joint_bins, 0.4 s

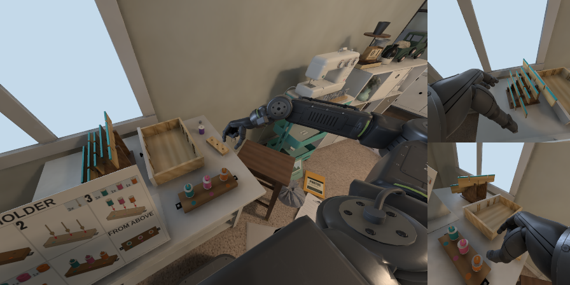R joints 64 87 -66 121 106 -46 14, 430 -252 222, -17 44 -88, 93 37 0, 26, tips 12 13 104, 13 66 105, 5 37 62, -8 34 55, -18 33 49. L joints 84 86 -59 113 90 -68 57, 490 343 371, 15 -48 -87, -96 -29 0, 81, tips 13 10 103, 18 -89 104, 3 -90 105, -11 -90 102, -24 -88 86. Torso joints 691. Base. Head -26 46. Camera 125 -35 603, 63 -31 -72, -44 -90 0

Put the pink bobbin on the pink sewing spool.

done
